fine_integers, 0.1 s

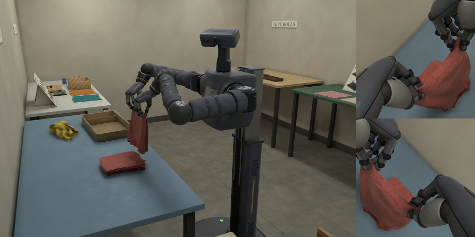R 451 -207 293, 0 11 -99, 93 37 4, 3, tips 16 36 125, 22 54 127, 5 56 126, -13 47 121, -28 49 110. L 446 -79 293, 1 -11 -99, -94 33 -5, 2, tips 16 -37 125, 22 -55 127, 4 -53 125, -13 -47 121, -28 -48 109. Base. Camera 818 1359 724, -34 -89 -30, -93 36 -1
45134,-20694,29272,-17267,-25470,-1447,336,1562,3640,12532,2155,5351,12658,463,5602,12573,-1255,4712,12145,-2807,4892,10962,44622,-7910,29287,17870,-25146,1484,189,1635,-3703,12500,2202,-5484,12663,405,-5300,12491,-1291,-4694,12136,-2803,-4848,10942,0,0,0

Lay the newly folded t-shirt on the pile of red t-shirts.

45196,-20801,28555,-17268,-25480,-1441,0,2065,7876,10190,1834,2636,11379,478,4404,12031,-1248,4780,12129,-2797,4931,10960,44638,-7700,28573,17870,-25152,1464,0,2079,-7784,10235,1856,-2966,11457,501,-4269,11924,-1277,-4725,12158,-2754,-4933,10941,-6,0,4
